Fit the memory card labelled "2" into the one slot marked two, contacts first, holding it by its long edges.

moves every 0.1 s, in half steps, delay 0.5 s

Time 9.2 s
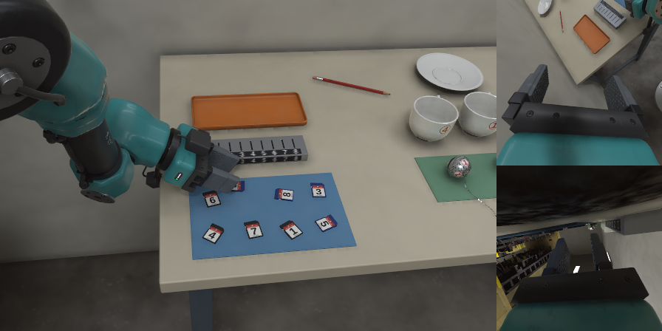C547 R501647379589546501499500600037 L435581446581558491452557434094

R500506500498500500493
R500510502
R500512502500502500500
R500510500
R500510500
R500508500
R500506500
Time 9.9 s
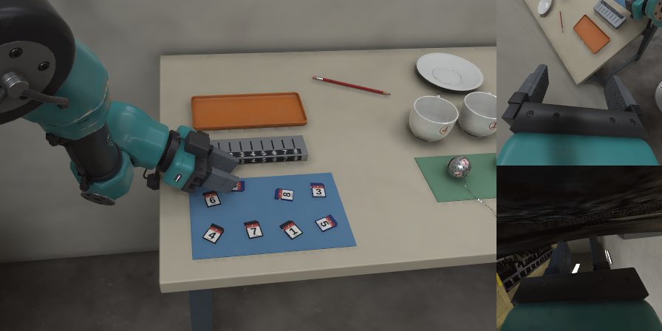C547 R501648380589546500500501600030 L435581446581558491452557434094

hold
hold
R500504500500500500487
hold
hold
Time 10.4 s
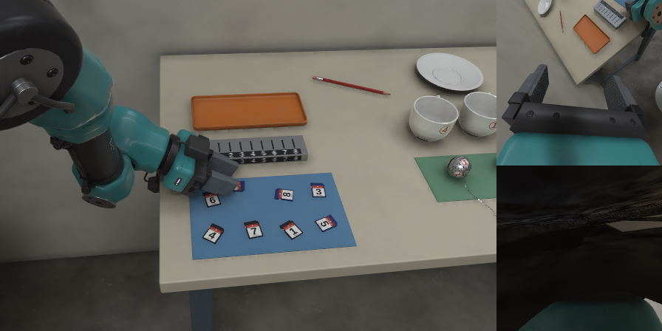C547 R501650380589545500500500600030 L435581446581558491452557434094

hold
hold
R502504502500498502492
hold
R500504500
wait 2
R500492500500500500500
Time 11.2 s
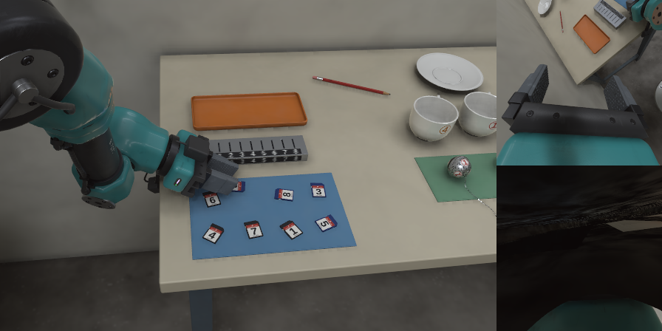C547 R501650380589545500500500600023 L435581446581558491452557434094

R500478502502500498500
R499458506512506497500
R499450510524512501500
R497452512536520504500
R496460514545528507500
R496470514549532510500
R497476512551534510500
